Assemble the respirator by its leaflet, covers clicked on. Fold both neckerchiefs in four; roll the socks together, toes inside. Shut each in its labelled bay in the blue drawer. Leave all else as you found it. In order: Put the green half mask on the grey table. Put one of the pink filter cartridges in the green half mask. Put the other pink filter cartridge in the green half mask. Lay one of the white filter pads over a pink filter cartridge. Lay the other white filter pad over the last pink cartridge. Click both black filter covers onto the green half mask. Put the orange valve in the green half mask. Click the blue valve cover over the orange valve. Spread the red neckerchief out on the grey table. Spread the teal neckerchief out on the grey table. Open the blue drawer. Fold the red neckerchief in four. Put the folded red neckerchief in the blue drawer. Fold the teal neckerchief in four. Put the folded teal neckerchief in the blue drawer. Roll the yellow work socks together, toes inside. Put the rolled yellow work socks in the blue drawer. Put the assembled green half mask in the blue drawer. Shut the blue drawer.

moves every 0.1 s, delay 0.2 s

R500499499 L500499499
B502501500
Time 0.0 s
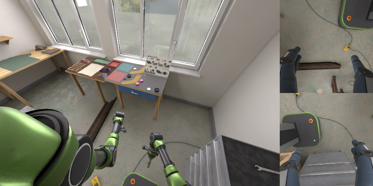C545 R524744303500600500537500593126t500425646i512574647m488574647e551659240 L450745348500600500464500407126t500575645i512426647m488426647e454659284 E522545

B507504500
B514507500
B522511500
B529514500
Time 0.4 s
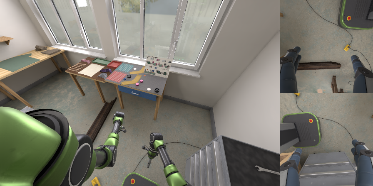C545 R524744305500600500537500593126t500425646i512574647m488574647e551659244 L450744351500600500464500407126t500575645i512426647m488426647e454659287 E522545

B536517500
R500501501 B541520500
B546523500
B550525500
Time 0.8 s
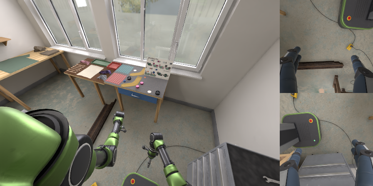C546 R526741312500600500537500593126t500425646i512574647m488574647e553656250 L452741358500600500464500407126t500575645i512426647m488426647e456655293 E522545

B554526500
B556527500
B558529500
B559529500
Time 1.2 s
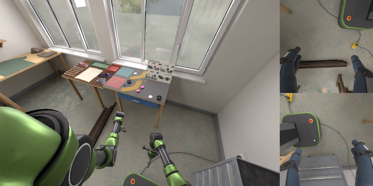C546 R526745307500600500538500593126t500425646i512574647m488574647e553659244 L453745353500600500463500407126t500575645i512426647m488426647e457659289 E522545

B560529500
B559529500
B556528500
B553526500
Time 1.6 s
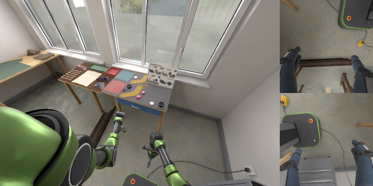C545 R526741311500600500537500593126t500425646i512574647m488574647e553656248 L452742357500600500464500407126t500575645i512426647m488426647e457655292 E522545

B550524500
B546523500
B541520500
B535517500
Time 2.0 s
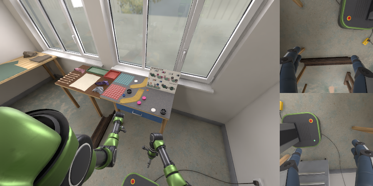C546 R523744306500600500537500593126t500425646i512574647m488574647e550659243 L449745352500600500463500407126t500575645i512426647m488426647e453659287 E522545

B529514500
B522511500
B514507500
B507504500
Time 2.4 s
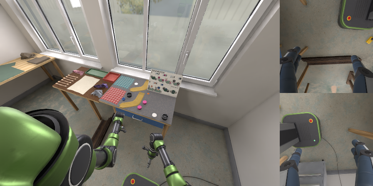C545 R526742306500600500537500593126t500425646i512574647m488574647e553657243 L453742352500600499463500407126t500575645i512426647m488426647e456656287 E522545

B503504500
B502511500
B504521500
B507532500
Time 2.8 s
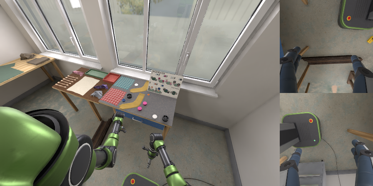C546 R522746302500600500537500593126t500425646i512574647m488574647e548661239 L448746347500600500463500407126t500575645i512426647m488426647e452660283 E522545

B509541500
B511549501
B512554501
B513558501
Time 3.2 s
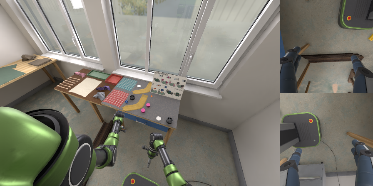C545 R518745308500600500537500593126t500425646i512574647m488574647e544660246 L444746354500600500464500407126t500575645i512426647m488426647e448660289 E522545

B513560500
B513559500
B512556501
B511552501
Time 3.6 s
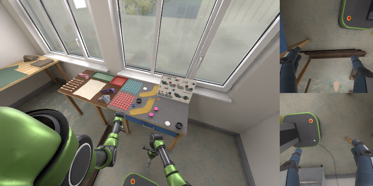C546 R515746305500600500539500592126t500425646i512574647m488574647e541661242 L442747352500600500461500408126t500575645i512426647m488426647e445660288 E522545

B510546500
B508538500
B506529501
B504519500
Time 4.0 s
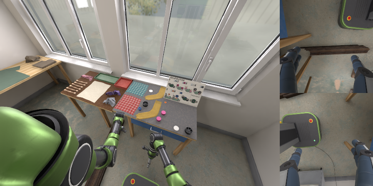C545 R518743303501600500538500593126t500425646i512574647m488574647e545658240 L444743350500600500462500407126t500575645i512426647m488426647e448657285 E522545

B502508500
hold
hold
hold
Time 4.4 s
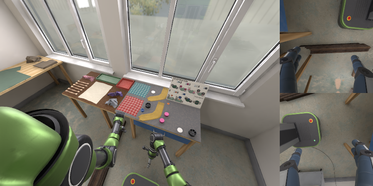C546 R521741302500600500536500593126t500425646i512574647m488574647e548655239 L446741347500600500464500407126t500575645i512426647m488426647e451655282 E522545

L499500500
hold
hold
hold
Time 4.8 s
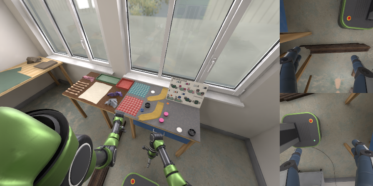C545 R525743303500600500537500593126t500425646i512574647m488574647e552658241 L451744349500600500464500407126t500575645i512426647m488426647e455657284 E522545

hold
hold
E493501
E473505
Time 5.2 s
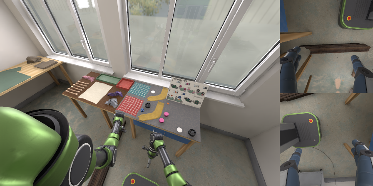C546 R519740303500600500536500593126t500425646i512574647m488574647e546655240 L445741348500600500464500407126t500575645i512426647m488426647e450655284 E522545

E447510
E430513
E435512
E457508
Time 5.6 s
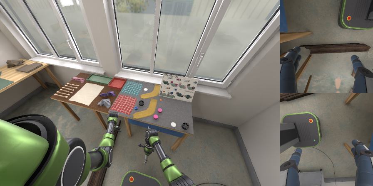C546 R518743305500600500528500596126t500425646i512574647m488574647e551658245 L441743343500600500472500404126t500575645i512426647m488426647e451657279 E509548

hold
hold
hold
hold
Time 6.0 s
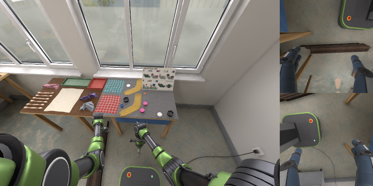C549 R497741306500600500505500600126t500425646i512574647m488574647e542656256 L412742326500600500495500400126t500575645i512426647m488426647e436656267 E503549

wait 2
L501500499
R500504499e499504501 L501503499e500504501
R500510499e499511501 L500510499e500511501
R500518499e500519501 L500518499e500519501
R501525500e499524501 L500525500e499524502
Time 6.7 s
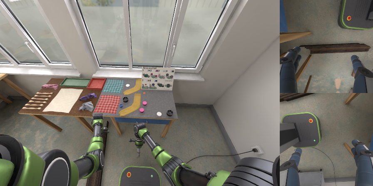C549 R496743306500600500505500600126t500425646i512574647m488574647e542657256 L411743326500600500496500400126t500575645i512426647m488426647e436657266 E503549

R501532500e499526503 L501531500e499526503
R501532500e498526503 L501532500e499526503
R500530499e499526502 L501529499e499526502
R500527499e500526501 L500526499e500526501
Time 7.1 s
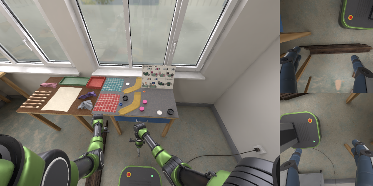C549 R499747307500600500505500600126t500425646i512574647m488574647e544660258 L414748327500600500495500400126t500575645i512426647m488426647e438660268 E503549

R501526499e500526500 L500525499e500526500
R501525499e500526500 L501525498e500526500
R501524499e500526500 L501524499e500526500
R500525499e500526500 L501525499e500526501
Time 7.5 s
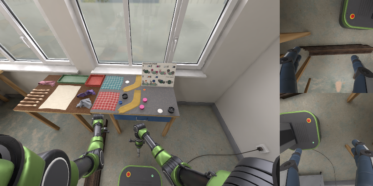C549 R496749307500600500505500600126t500425646i512574647m488574647e541662257 L412749327500600500495500400126t500575645i512426647m488426647e436661268 E503549

R500525499e500526501 L500525499e500526501
R501525499e500526501 L500525499e500526501
R501524500e500526500 L500524499e500526500
R501524499e500526500 L501523499e500526500
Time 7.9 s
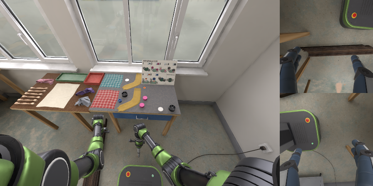C549 R496748307500600500506500600126t500425646i512574647m488574647e541661257 L412748328500600500494500400126t500575645i512426647m488426647e436660269 E503549

R500521499e501526499 L501520499e500526499
R500515499e501522499 L501515499e501522499
hold
hold
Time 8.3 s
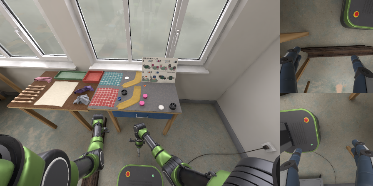C549 R498745306500600500505500600126t500425646i512574647m488574647e544659256 L414745326500600500495500400126t500575645i512426647m488426647e438658266 E503549

hold
hold
R501499503502500500500t500506500i500494500m500494500 L498500500500496500500t500494500i500506500m500506500
R502498506505500500500t500512500i500488500m500488500 L496500501500491500500t500488500i500512500m500512500
R502496511507500500500t500511500i500489500m500489500 L493500502500486500500t500488500i500512500m500512500
